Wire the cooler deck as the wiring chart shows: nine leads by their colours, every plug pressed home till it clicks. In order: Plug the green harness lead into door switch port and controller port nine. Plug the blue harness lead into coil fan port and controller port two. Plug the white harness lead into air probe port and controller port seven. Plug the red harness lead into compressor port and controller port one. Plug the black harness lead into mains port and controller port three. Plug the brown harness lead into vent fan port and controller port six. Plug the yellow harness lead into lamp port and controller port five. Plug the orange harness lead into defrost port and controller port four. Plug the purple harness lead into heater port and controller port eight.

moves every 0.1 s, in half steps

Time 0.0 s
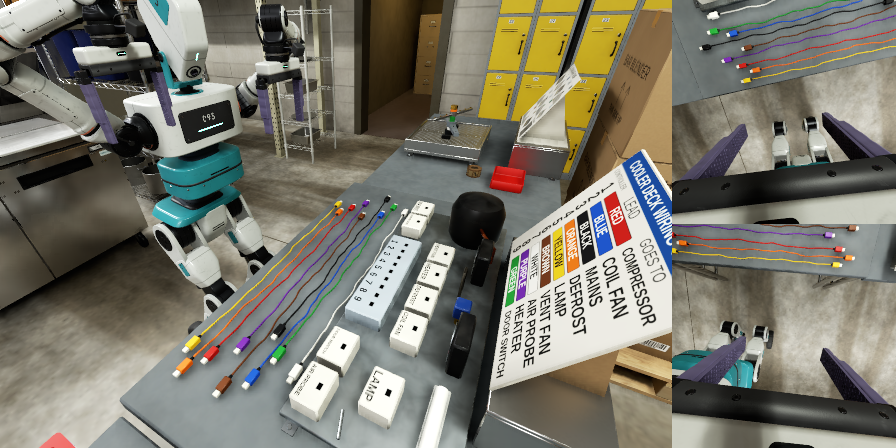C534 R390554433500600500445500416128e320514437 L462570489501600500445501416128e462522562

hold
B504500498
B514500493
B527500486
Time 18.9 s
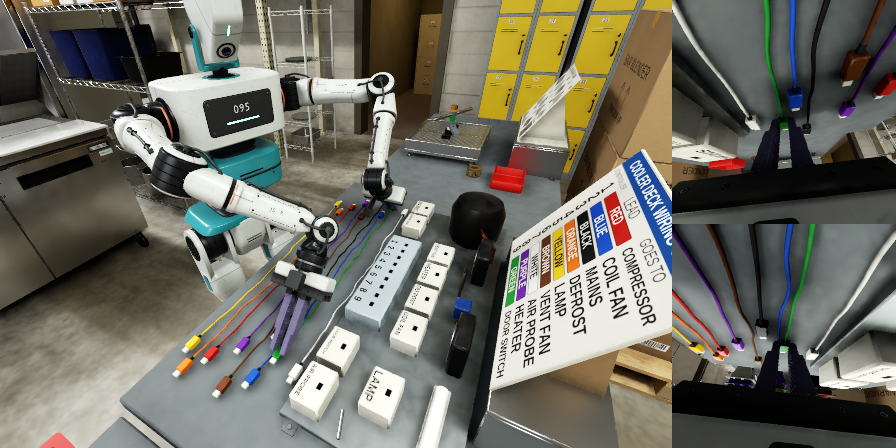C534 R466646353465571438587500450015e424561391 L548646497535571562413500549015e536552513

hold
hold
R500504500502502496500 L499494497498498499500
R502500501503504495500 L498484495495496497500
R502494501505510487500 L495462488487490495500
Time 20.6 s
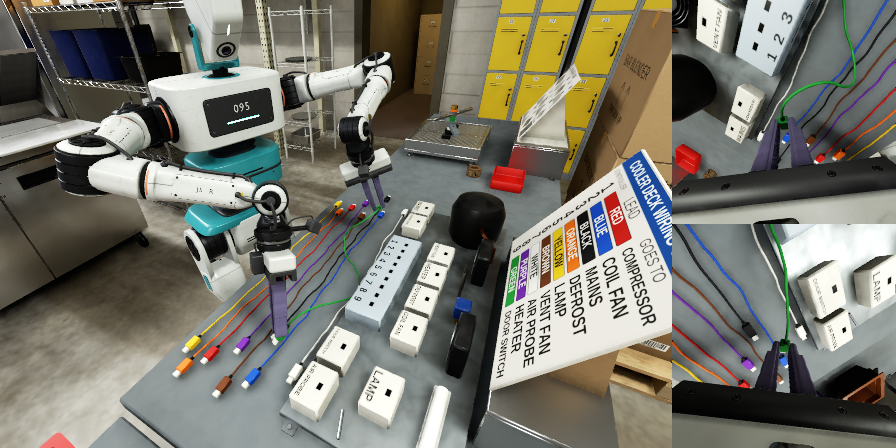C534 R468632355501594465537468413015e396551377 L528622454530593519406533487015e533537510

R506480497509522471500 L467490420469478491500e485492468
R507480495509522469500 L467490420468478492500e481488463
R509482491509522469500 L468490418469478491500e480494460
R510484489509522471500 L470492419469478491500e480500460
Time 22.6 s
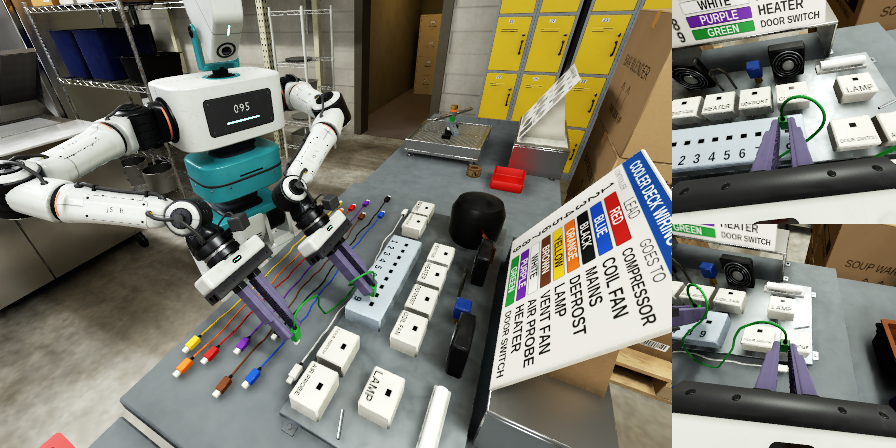C534 R477618343562571465451500413015e362559375 L516626375562571466452500412015e496555466

hold
L502502501
hold
hold
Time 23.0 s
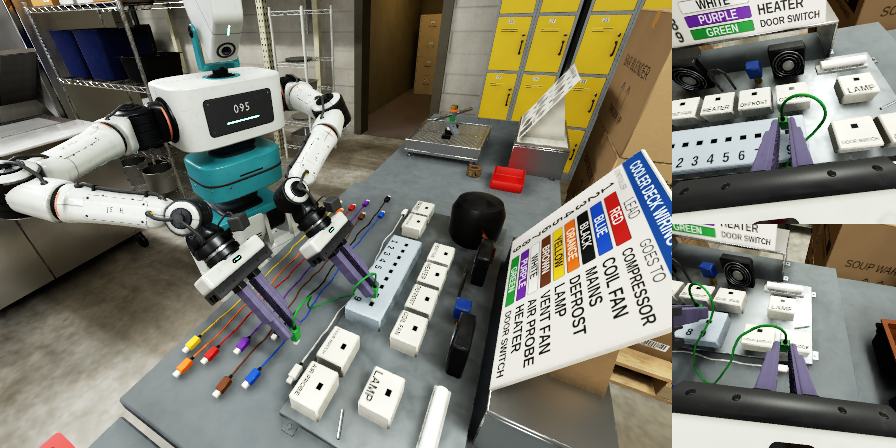C534 R477618344561571465451500413015e362559375 L516626375562571466451500413015e496556466

hold
hold
hold
L496500498
L492504498
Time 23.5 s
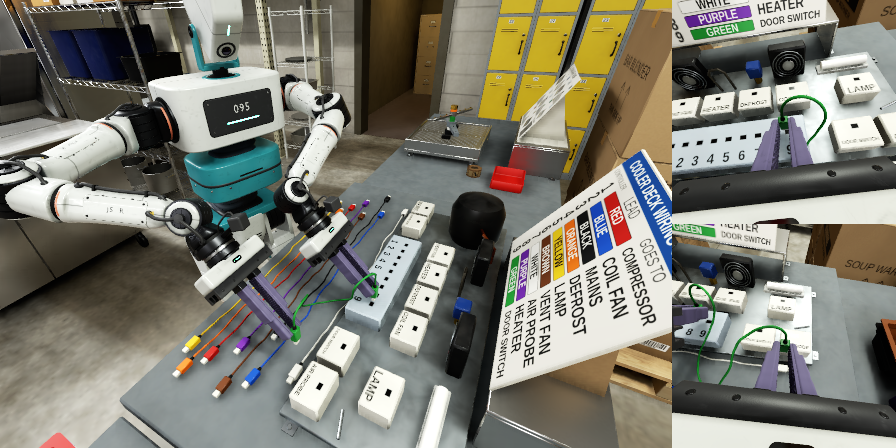C534 R477618344561571465451500413015e362559375 L516626375562571466451500413015e496556466

L490512497498500499500
L495520497
L498522499
L502522501e495508497
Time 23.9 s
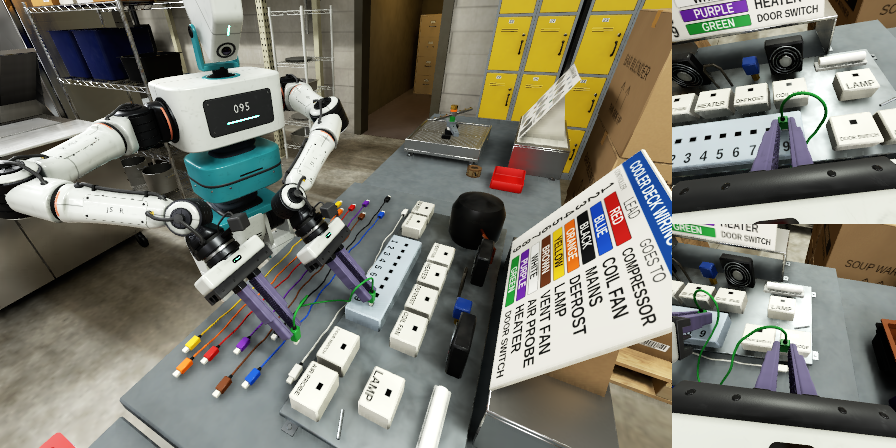C534 R477618344561571465451500413015e362559375 L515630374562570465452500413015e495558466

L499524502
L500528500502500501500
L500530500
L500528500
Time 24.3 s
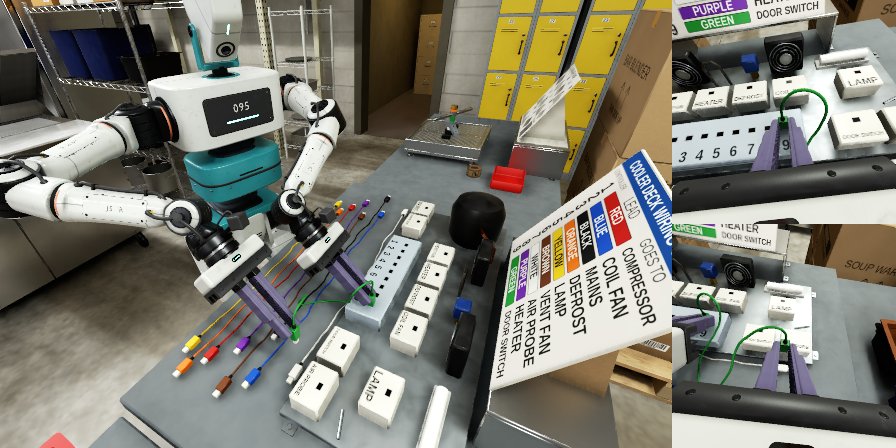C534 R477618344562571465451500413015e362559375 L515632375563569465452500412015e493559465

hold
hold
L499514502
L500506500
L500502500
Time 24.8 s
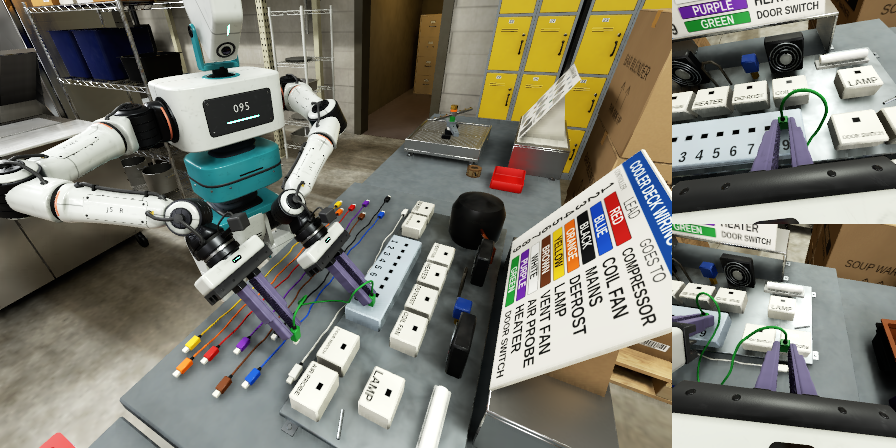C534 R477618344561571465451500413015e362559375 L515632374563570465452500412015e494559465

L500500500501502503510
L500500500502500501503
L499498502502500501500
L496496503
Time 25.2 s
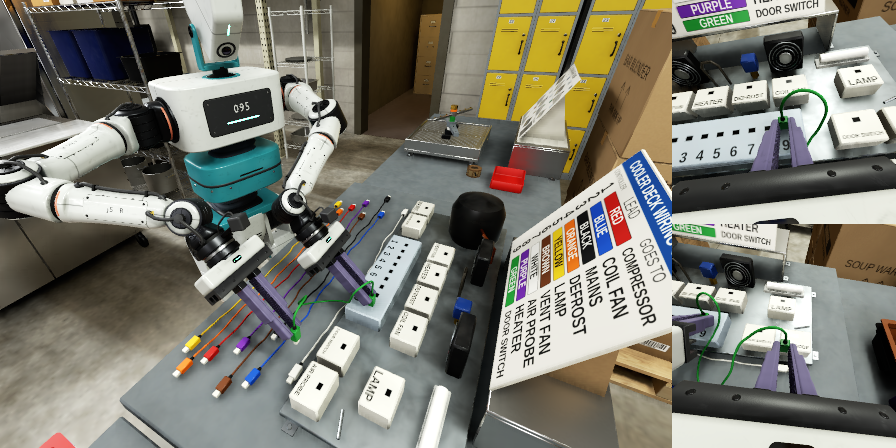C534 R477618344561571465451500413015e362559375 L515632374562570466451501413015e494559465

L490488506
L476472512
L462456521
R501498503 L449442530
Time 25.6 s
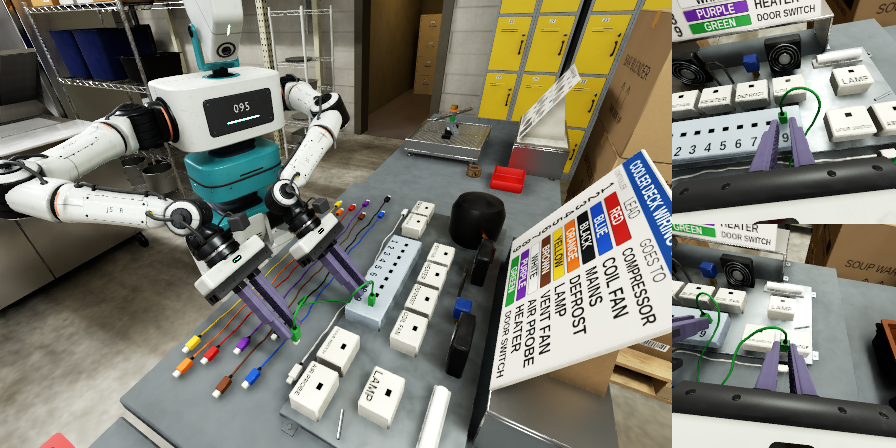C534 R477618343561571466451500413015e362559375 L510626377562571465451500413018e496554466

R505492507 L444432538
R518476523 L445434553
R532462534 L454442566500500500505
R546454537 L472456580e533454528
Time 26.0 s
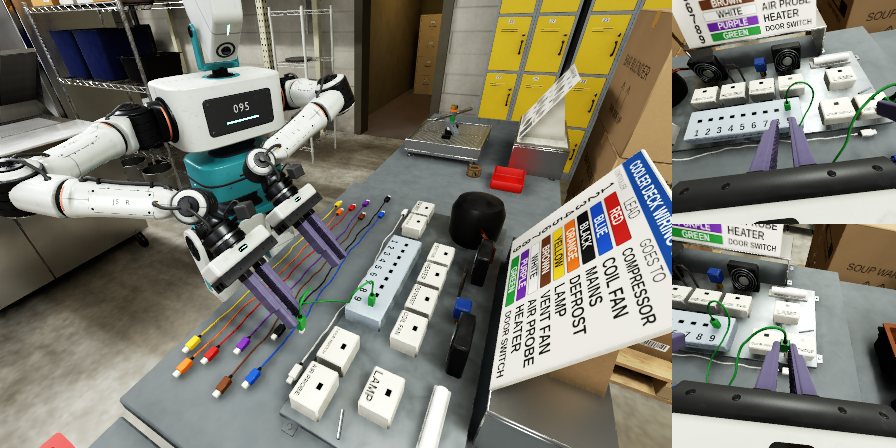C534 R481614348562571465451500413015e365558374 L498613388562570465451500413018e500544470

R559456530 L486470587e537460533
R565476509 L496486572e531474527
R566502489 L502494548
R549538483 L501500523
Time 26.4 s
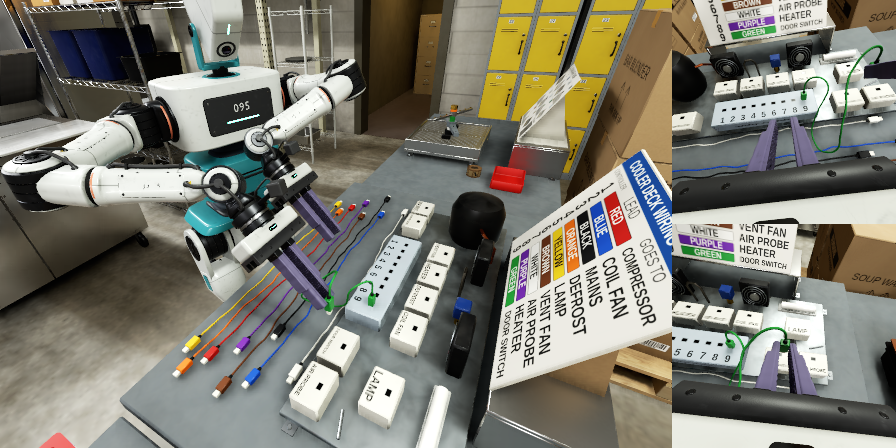C534 R494608351561571466451500413015e378556374 L496608403562570464450500413023e507537476

R530564486
R511574492
R502570496e508524502 L500500500
R500546500e504516502
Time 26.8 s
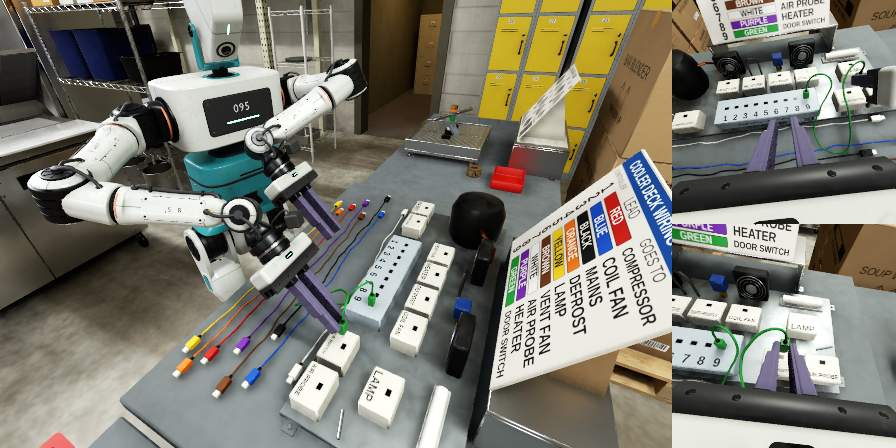C534 R498623349561571466451500413015e383562374 L496608404562570465451500413023e507537476

R500520500e502510501
hold
hold
R500500500
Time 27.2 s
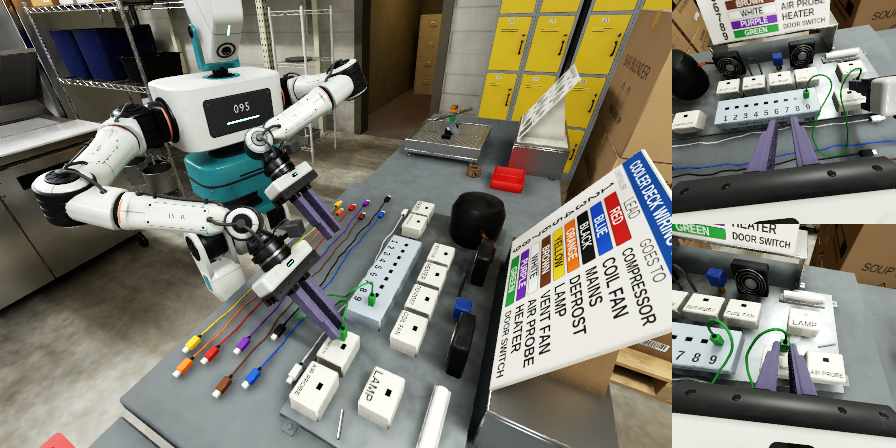C534 R498626349561571465451500413015e383563374 L496608404562571465451500413023e508537476

hold
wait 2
R500504500
R500510500
R500518500
